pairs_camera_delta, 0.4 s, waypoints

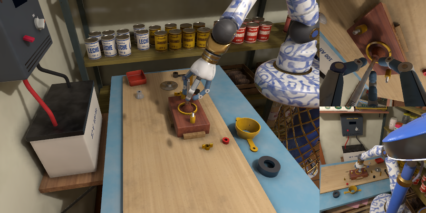R 113 -42 823, -36 78 51, 58 62 -53, 29, tips 0 -23 147, 20 11 146, -19 11 146. Base. Camera 593, -5 -80 -60

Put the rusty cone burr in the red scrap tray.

position x=+1 y=+29 z=+21 rotation rx=+0.0 ry=+0.0 rz=+0.1 thumb thumb_x=+0 thumb_y=+0 thumb_z=+0 index index_x=-1 index_y=+0 index_z=+0 middle middle_x=+0 middle_y=+0 middle_z=+0 | base forward=+0 left=+0 turn_left=+0.0
